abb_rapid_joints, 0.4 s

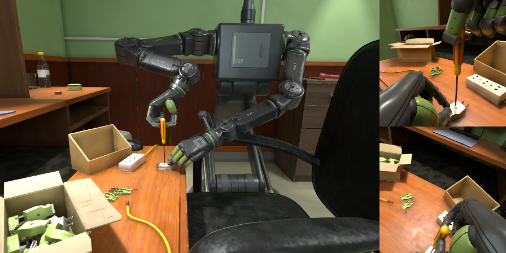R joints 68 70 -95 130 33 -99 156, 394 -363 144, 35 4 -94, 11 -99 0, 7, tips 17 28 107, 19 55 108, 7 44 66, -10 41 59, -21 40 53. L joints 47 -16 -96 48 -14 -6 111, 404 -331 28, -14 -67 -73, -80 51 -31, 0, tips 18 -38 120, 19 -49 124, 6 -45 63, -10 -43 56, -22 -42 51. Torso joints 269. Camera 1155 -299 342, -97 4 -24, 4 100 1
T_ROB_R: MoveAbsJ [68.2,70.1,-94.8,130.5,32.6,-99.4,155.7], vmax, fine, tool0;
T_ROB_R: g_MoveTo 6.9;
T_ROB_R: Set_thumb [16.9,27.8,106.5];
T_ROB_R: Set_index [19.1,54.9,107.6];
T_ROB_R: Set_middle [6.7,44.5,66.3];
T_ROB_R: Set_ring [-9.8,41.5,59.2];
T_ROB_R: Set_little [-21.3,40.3,53.2];
T_ROB_L: MoveAbsJ [47.4,-15.7,-95.6,47.7,-13.9,-6.2,111.4], vmax, fine, tool0;
T_ROB_L: g_MoveTo 0.0;
T_ROB_L: Set_thumb [17.7,-37.7,120.2];
T_ROB_L: Set_index [18.6,-49.0,123.9];
T_ROB_L: Set_middle [6.4,-44.7,62.7];
T_ROB_L: Set_ring [-10.1,-42.6,55.8];
T_ROB_L: Set_little [-21.9,-41.6,50.8];
Set_torso [269.2];

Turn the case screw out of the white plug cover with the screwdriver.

T_ROB_R: MoveAbsJ [67.7,69.8,-95.0,130.0,32.1,-99.0,156.0], vmax, fine, tool0;
T_ROB_R: g_MoveTo 4.2;
T_ROB_R: Set_thumb [17.0,28.6,106.0];
T_ROB_R: Set_index [19.6,52.1,106.1];
T_ROB_R: Set_middle [6.7,44.4,65.8];
T_ROB_R: Set_ring [-9.9,41.5,59.4];
T_ROB_R: Set_little [-21.0,40.4,53.2];
T_ROB_L: MoveAbsJ [47.2,-15.7,-95.5,47.5,-14.0,-6.2,111.3], vmax, fine, tool0;
T_ROB_L: Set_thumb [15.8,-36.1,120.6];
T_ROB_L: Set_index [19.1,-45.1,122.9];
T_ROB_L: Set_middle [6.3,-44.1,63.5];
T_ROB_L: Set_ring [-10.6,-42.4,56.0];
T_ROB_L: Set_little [-21.4,-41.5,50.8];
